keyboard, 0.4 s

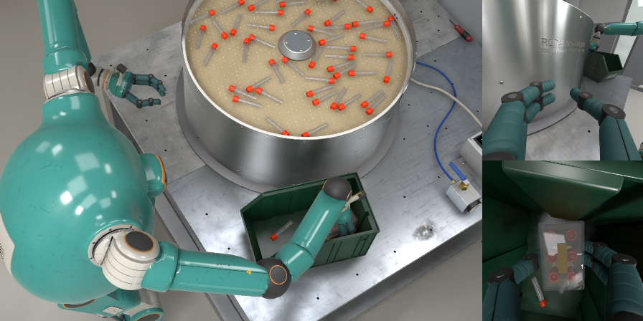R 350 1727 802, 18 98 10, 47 1 -88, 50, tips 0 -34 145, 12 33 146, -12 33 146. L -173 1670 1175, 96 9 -28, -28 -4 -96, 22, tips 0 20 146, 12 -19 147, -12 -19 147. Base. Camera 2522, 4 87 50, 100 -4 0

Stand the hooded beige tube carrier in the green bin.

R> f8 x15
